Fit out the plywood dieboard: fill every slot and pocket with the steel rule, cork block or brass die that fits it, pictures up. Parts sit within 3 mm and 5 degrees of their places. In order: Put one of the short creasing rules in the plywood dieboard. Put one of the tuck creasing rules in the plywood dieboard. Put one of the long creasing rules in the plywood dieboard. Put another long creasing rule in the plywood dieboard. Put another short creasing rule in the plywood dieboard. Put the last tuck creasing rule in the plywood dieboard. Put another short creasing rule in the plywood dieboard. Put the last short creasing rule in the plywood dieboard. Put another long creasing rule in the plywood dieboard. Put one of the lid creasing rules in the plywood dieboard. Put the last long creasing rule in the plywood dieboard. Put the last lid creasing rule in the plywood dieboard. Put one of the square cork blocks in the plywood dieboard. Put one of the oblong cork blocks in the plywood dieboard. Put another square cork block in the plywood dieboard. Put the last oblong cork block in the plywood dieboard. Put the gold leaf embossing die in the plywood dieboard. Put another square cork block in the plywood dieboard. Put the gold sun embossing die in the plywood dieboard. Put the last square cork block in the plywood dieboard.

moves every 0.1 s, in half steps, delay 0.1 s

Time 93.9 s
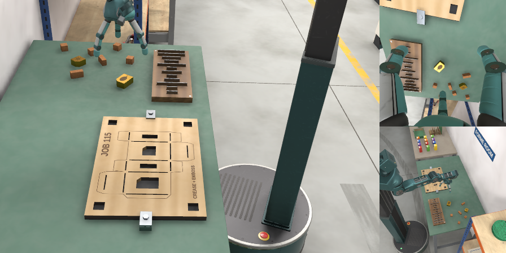C536 R454661573500600500405500531148t500416653i573542653m427542653e496583599

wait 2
R497502497500504502500
R494506489500508502500
R492510483503514503500
R493516477503520505500e508536490
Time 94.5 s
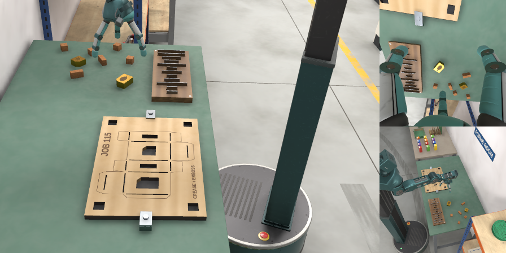C536 R452662571499600501407498536148t500416653i573542653m427542653e497587599

R494516471503524505500e514542491
R499518467501528506500e516560490
R504518464501532504500e523564491
R510516463500532502500e527564492
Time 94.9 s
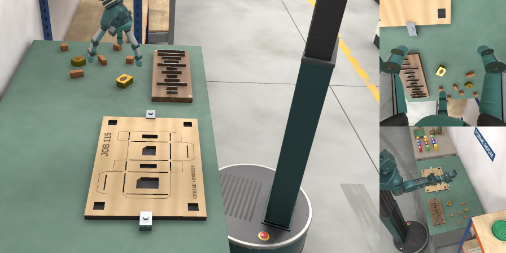C536 R452665564495600504416494554148t500416653i573542653m427542653e501598597

R519514463498532500500e529570494
R523510466496532501500
R532508468496528499500
R535506472495526497500
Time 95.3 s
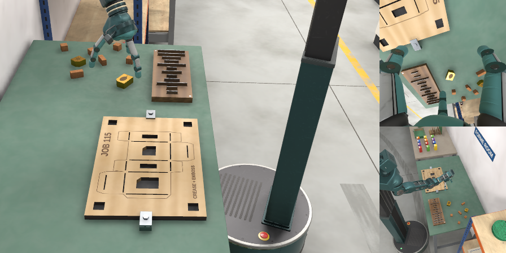C536 R456668558496600503429495570148t500416653i573542653m427542653e505609596

R534504476495522495500
R531502481497518495500
R524500487497512497500
R515500493498508498500
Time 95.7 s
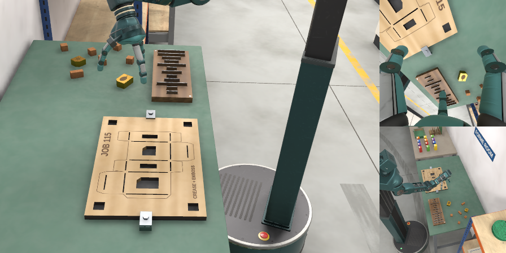C536 R464668553500600501441499581148t500416653i573542653m427542653e512620596

hold
R502500500
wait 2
R503502495500504500500t500504500i497498500m503498500
R508506488500512500500t500509500i492495500m508495500
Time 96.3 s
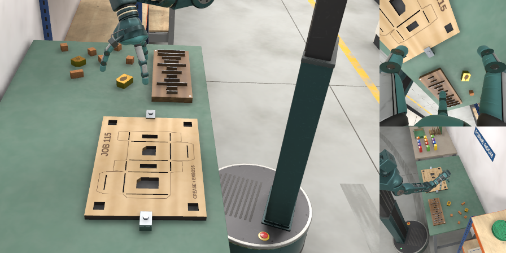C536 R465668552500600500442500582148t500416653i573542653m427542653e513622596

R521512473500528500500t500512500i490494500m510494500
R536518457500542500500t500510500i491495500m509495500
R549524444500556500500t500507500i491495500m509495500
R554526439500564500500t500505500i491495500m509495500
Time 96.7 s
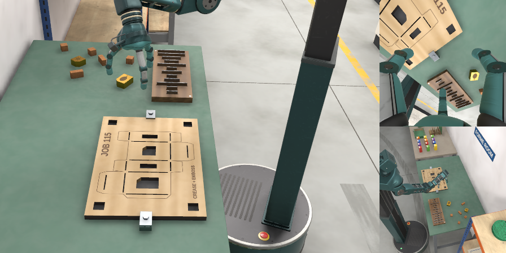C536 R470672545500600500463500593125t500429653i561535653m439535653e521629594

R550524446500558500500t500505500i491495500m509495500
R540518458500546500500t500506500i491495500m509495500
R525512476498528500500t500507500i490494500m510494500
R512506489498514500500t500508500i490494500m510494500
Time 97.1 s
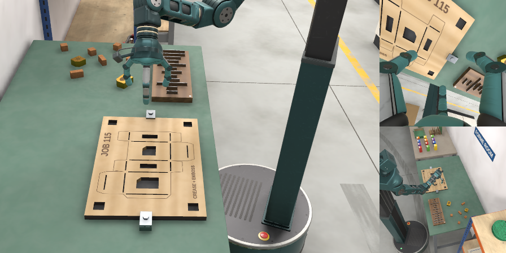C536 R480676535500600500501500600104t500436653i551529653m449529653e530636592

R503502497t500508500i490494500m510494500
Rt500508500i490494500m510494500
R500500500t500508500i490494500m510494500
Rt500508500i489494500m511494500
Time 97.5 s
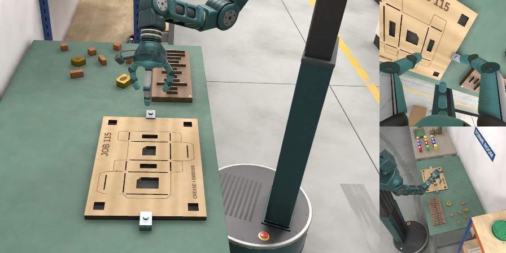C536 R480677534500600500505500600079t500446653i539522653m461522653e531637591

Rt500510500i489494500m511494500
Rt500512500i489494500m511494500
Rt500512500i489493500m511493500
Rt500513500i489493500m511493500
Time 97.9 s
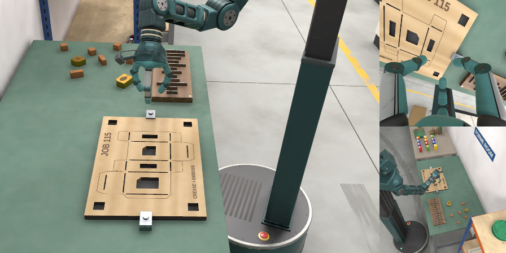C536 R480677534500600500505500600051t500459653i526515653m474515653e531637591

Rt500513499i490494499m510494499
Rt500513499i494497499m506497499
R501500506500502502500t500513500i496498500m504498500
R501502514502504502500t500505500i497498499m503498499
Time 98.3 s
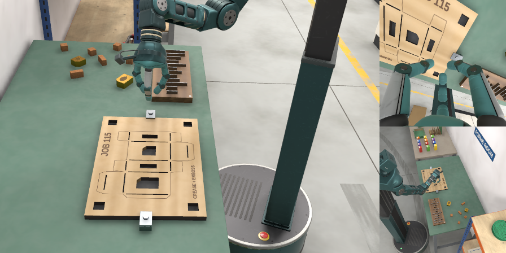C536 R480677534500600500505500600026t500473652i516509653m484509653e531637591

R500508539502510500500t500509496i485491492m515491492
R500512567500516500500t500503500i499500500m501500500
R503518598500522500500t500506498i495497497m505497497
R504522622500530500500t500496502i507504504m493504504
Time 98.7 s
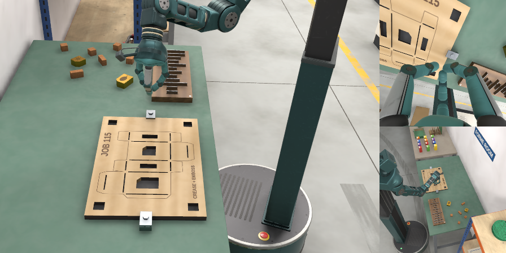C536 R480678542500600500511500599006t500483650i508504649m492504649e534641596

R509524633500534500500t500500501
R513524634500536500500
R519526635502538500500
R523528634502540500500
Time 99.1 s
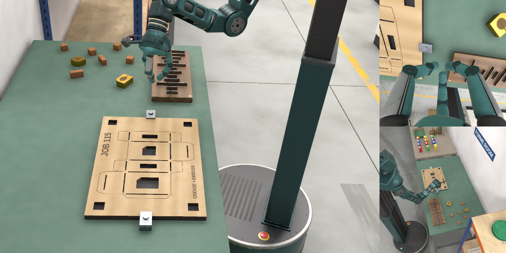C536 R482683572499600499538501593016t500483652i514508653m486508653e547653615

R527528633502542500500
R529528633502544500500
R532530628502544500500
R532532620502544500500
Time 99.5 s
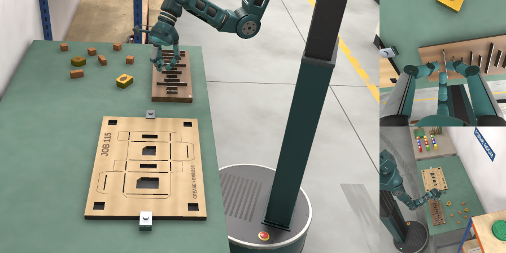C536 R488689601499600500565501576016t500483652i514508653m486508653e562658625

R530530600502538500500
R525524576502532500500
R515516548502520500500
R508510525502510500500
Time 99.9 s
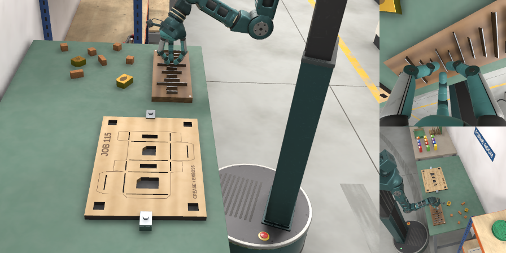C536 R494695620500600500582500557016t500483652i514508653m486508653e572659628

R502506510502504500500
hold
hold
hold
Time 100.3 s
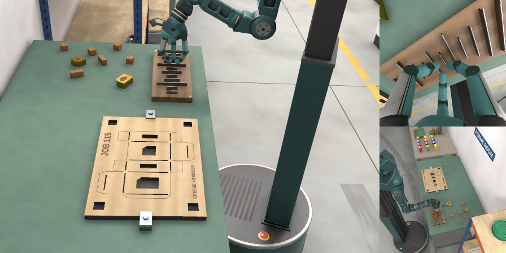C536 R495696622500600501584500554016t500483652i514508653m486508653e572659628

R498512500
R498524500
R500530500
R500530500t500502500i497498500m503498500
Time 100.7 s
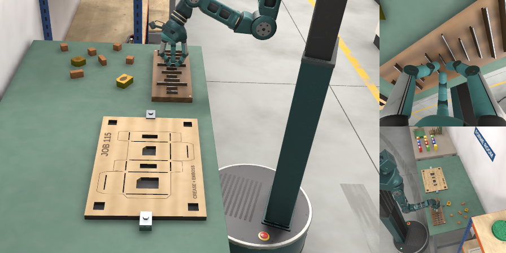C536 R495700622500600501584499554016t500483652i514508653m486508653e573659628

R500526500t500504500i495497500m505497500
R500516500t500504500
R500508500t500504500i495497499m505497499
R500504500t500504500m505497499
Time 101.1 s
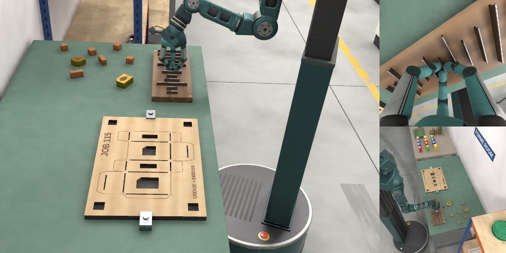C536 R495704623500600501584499554007t500488652i510506653m490506653e574659628

Rt500504500i499500499m501500499
Rt500505500
R500500500t500505500
hold
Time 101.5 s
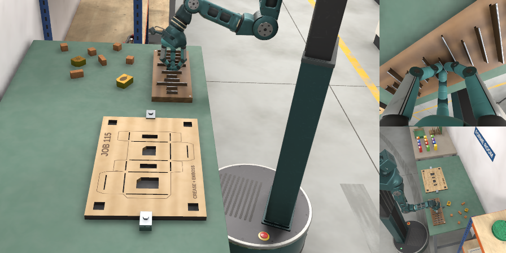C536 R495704623500600501584500554004t500491653i511506653m491505652e574659628

Rt500511493i483490490m515491491
Rt500522484i469482476m529483477
R500498500t500529476i462478463m536479465
R500490500i463479464
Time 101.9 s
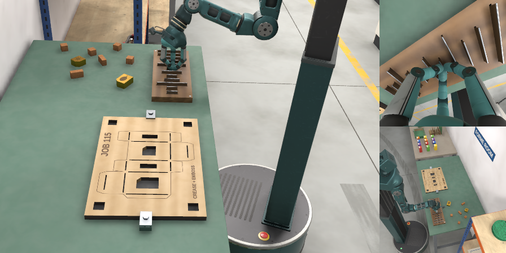C536 R495704623500600501584499554000t500494651i509505652m494503650e574659628

R500478500t500529478
R500464500t500528478
R500456500
R497464495498496500500
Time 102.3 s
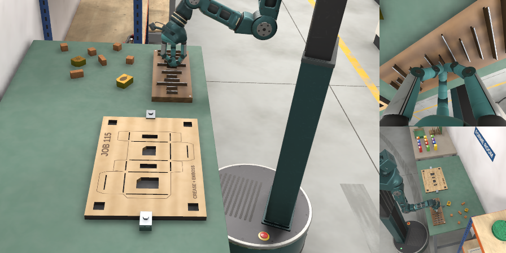C536 R495698623500600501584500554000t500494651i509505652m495503650e573659628

R494478483498490500500
R489488457500476500500
R483492430500462500500
R479496402500448500500
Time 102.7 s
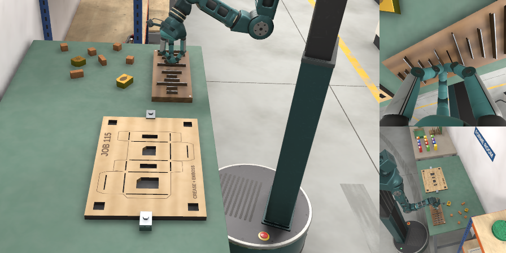C536 R493694616500600500576500564000t500494651i509505652m495503650e570659628

R476498382500438498500
R480500371500434498500
R485500368498436500500
R493500364498438500500
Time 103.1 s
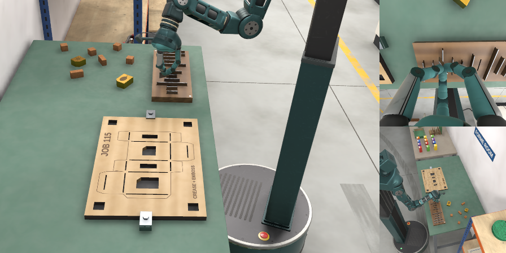C536 R488694588500600501536499593000t500494651i509505652m495503650e555656621

R499498365498438500500i464479465
R505498364498440500500
R511500364498442500500
R517502365498444498500
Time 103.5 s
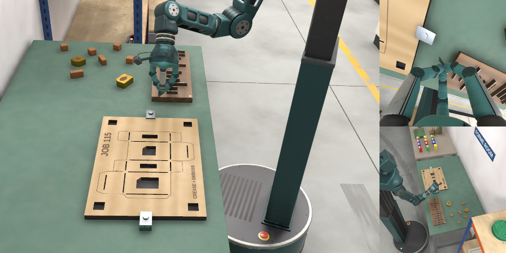C536 R489694559500600501493499600000t500494651i509505652m495503650e544650609

R522504368498446498500
R526504377498450500500
R527506390498456500500
R526508412498466500500
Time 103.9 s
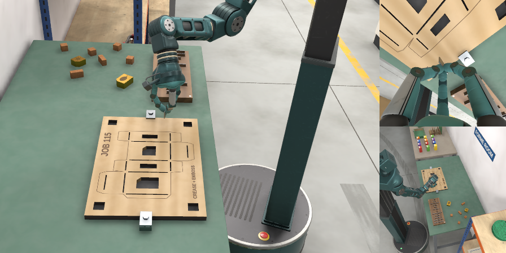C536 R495695533500600501457499590000t500494651i509505652m495503650e537641592

R521508436498476500500
R513506464498484500500
R504502483
R501502496
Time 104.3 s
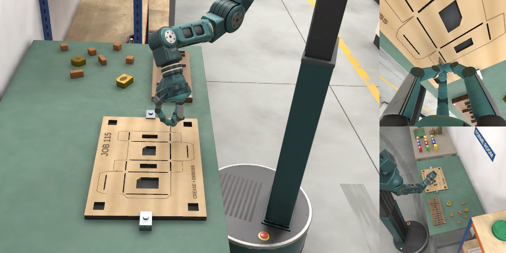C536 R498696524500600500446500584000t500494651i509505652m495503650e535636585

hold
hold
hold
R500512500494500501500
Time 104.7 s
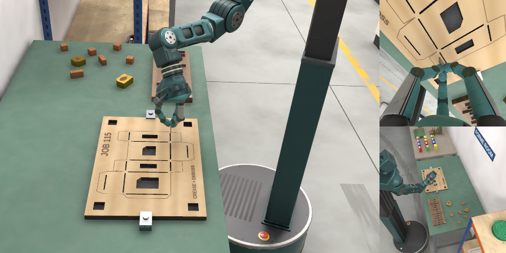C536 R498696523499600500446500584000t500494651i509505652m495503650e535636585

R500524502488500501500
R500528502490500500500
R498524502
R498520502
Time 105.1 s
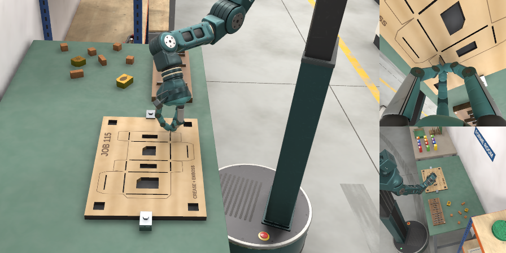C536 R498701523499600494446505584000t500494651i509505652m495503650e536638588

R498516502502500502500
R500516498511500502500
R501516494516500500500
R501510494513500501500
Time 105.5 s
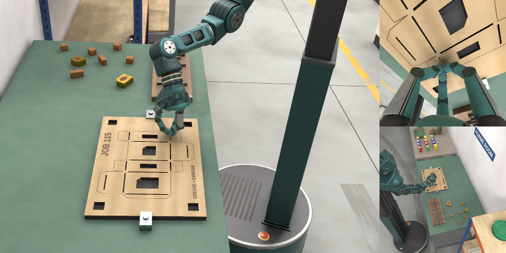C536 R498705524498600499446500584000t500494651i509505652m495503650e535636586

hold
hold
hold
Rt500525481i466480469m531482471
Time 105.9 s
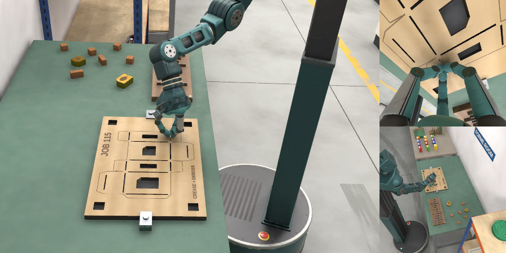C536 R498706523498600503446497584000t500494651i509505652m495503650e534633583

R500498500t500512491i479488485m517490487
Rt500496499i497498497m499500499
Rt500491502i504503501m492505502
Rt500492502i505503501
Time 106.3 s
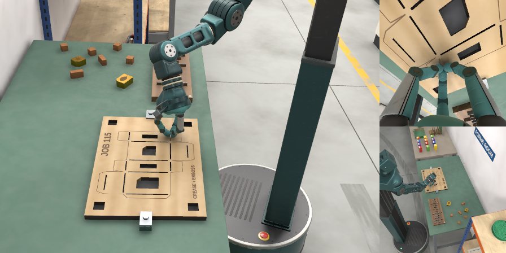C536 R498705523498600503446497584004t500490651i511506652m493504650e534634583

Rt500493502m492505503
Rt500498500m496502501
Ri500500499m499501501
R500494500i499500500
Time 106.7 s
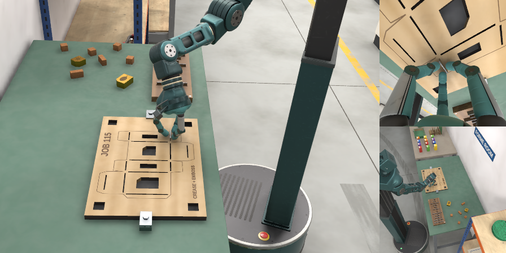C536 R498705523498600503446497584016t500484652i514508653m486508653e534633583

R500484502m501499500
R500470502500500498500
R500458502495500497500
R498456502495500497500t500499501i501501500m499501500
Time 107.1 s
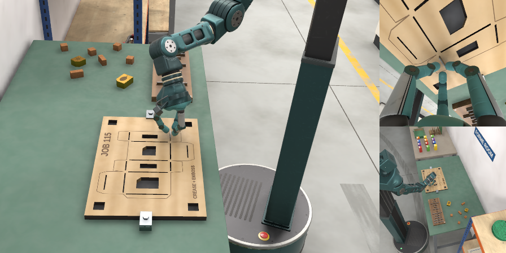C536 R498699523499600501446499584014t500485652i513508653m486508653e535635585

R498468509498502498500
R493478526500508498500t500499500
R486486550500516500500
R480490576500526500500
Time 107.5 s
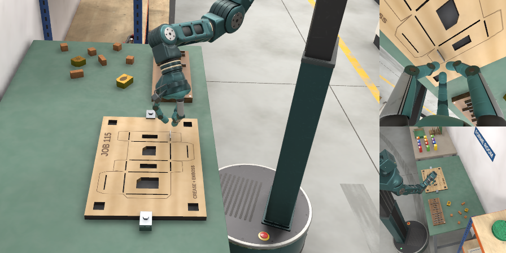C536 R497694527500600500449500586017t500484653i514508653m485508653e535637587

R478496603500534500500
R477500620500540500500
R479500629502542500500
R482500631502546500500
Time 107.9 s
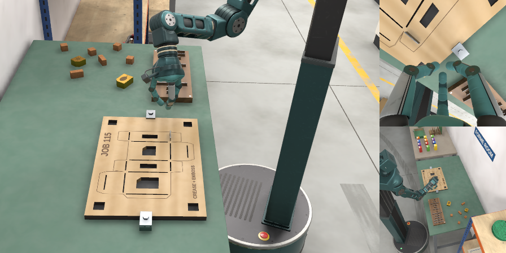C536 R492693553500600500476500597017t500483652i515508653m485509653e542649605

R484500633502548500500
R490502633502550500500
R495502634502550500500
R499500633500552500500
